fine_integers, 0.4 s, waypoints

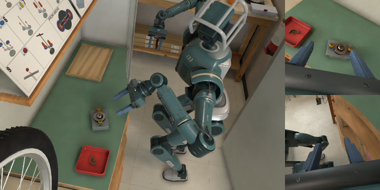R 291 -197 91, 9 81 -57, 99 -10 1, 50. L 433 365 166, 75 22 -62, 28 -96 -1, 80. Base. Camera 361 1105 1009, -2 -70 -72, -99 -8 11
29104,-19711,9135,-17393,-15781,-9161,4977,43256,36533,16594,-26904,-3727,-13064,7997,0,0,0

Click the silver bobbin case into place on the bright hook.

done
